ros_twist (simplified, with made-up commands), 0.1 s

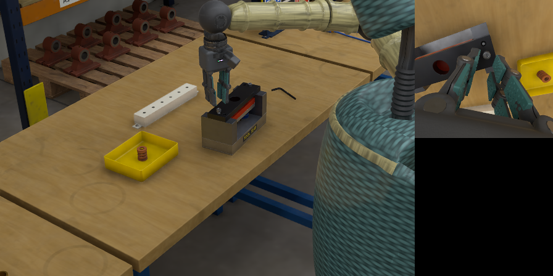R 689 -80 168, 0 0 -100, 27 96 0, 24. Base. Camera -605 1041 1051, 66 -55 -51, -65 -76 -3

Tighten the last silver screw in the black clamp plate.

twist: {linear: {x: 0.004, y: 0.016, z: -0.036}, angular: {x: 0.04, y: -0.08, z: 1.46}}
gripper: {position: 0.024}
cmd_vel: {linear: {x: 0.000, y: 0.000}, angular: {z: 0.00}}
